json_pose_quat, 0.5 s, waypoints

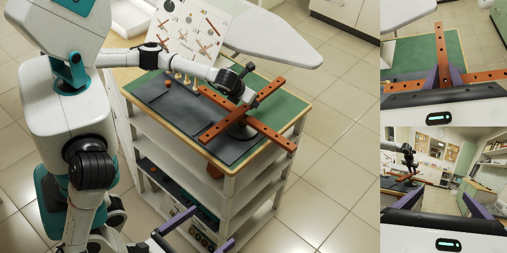R 286 -431 231, 95 30 -7, 31 -94 13, 128. L 675 27 127, 58 23 -78, 37 -93 0, 31. Base. Camera 42 -877 1143, 27 63 -73, 92 -39 0
{"right": {"position": [0.286, -0.431, 0.231], "rotation": [0.063, -0.714, -0.158, -0.679], "gripper": 0.128}, "left": {"position": [0.675, 0.027, 0.127], "rotation": [0.061, -0.928, -0.177, -0.323], "gripper": 0.031}, "base": [0.000, 0.000, 0.000]}

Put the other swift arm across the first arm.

{"left": {"position": [0.674, 0.027, 0.121], "rotation": [0.059, -0.929, -0.175, -0.321], "gripper": 0.000}}
